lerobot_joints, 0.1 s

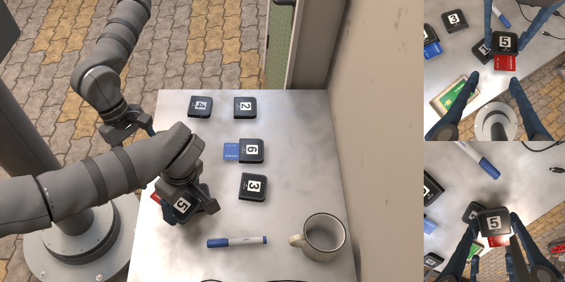R joints 91 32 -106 77 128 -92 97, 597 -193 887, -9 5 -99, -45 -90 0, 68. L joints 77 10 -91 102 77 -90 90, 513 -124 899, 41 -26 -87, -53 -85 0, 70. Camera 778 -561 1702, -15 55 -82, 98 19 -5
{"right_j1.pos": 91.5, "right_j2.pos": 31.8, "right_j3.pos": -106.0, "right_j4.pos": 76.9, "right_j5.pos": 128.3, "right_j6.pos": -92.4, "right_j7.pos": 96.9, "right_grip.pos": 55, "left_j1.pos": 76.5, "left_j2.pos": 10.0, "left_j3.pos": -91.5, "left_j4.pos": 102.3, "left_j5.pos": 76.9, "left_j6.pos": -89.7, "left_j7.pos": 90.4, "left_grip.pos": 56}

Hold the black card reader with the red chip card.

{"right_j1.pos": 91.8, "right_j2.pos": 29.8, "right_j3.pos": -106.7, "right_j4.pos": 75.6, "right_j5.pos": 130.1, "right_j6.pos": -92.0, "right_j7.pos": 102.5, "right_grip.pos": 48, "left_j1.pos": 76.5, "left_j2.pos": 9.8, "left_j3.pos": -91.4, "left_j4.pos": 101.8, "left_j5.pos": 76.8, "left_j6.pos": -89.5, "left_j7.pos": 90.0, "left_grip.pos": 56}
